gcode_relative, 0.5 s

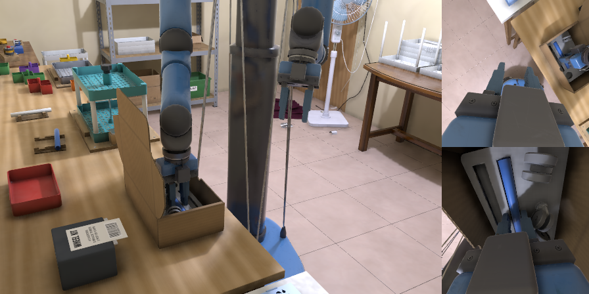R 501 -42 35, 0 0 -100, 71 -71 0, 24. L 414 221 273, 45 0 -89, 0 -100 0, 43. Base. Camera 1355 330 617, -87 -26 -42, -30 95 2

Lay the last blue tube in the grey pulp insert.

T1 G91 G1 X5.0 Y1.6 Z60.2 A-0.3 B-2.3 C0.5 S23.8
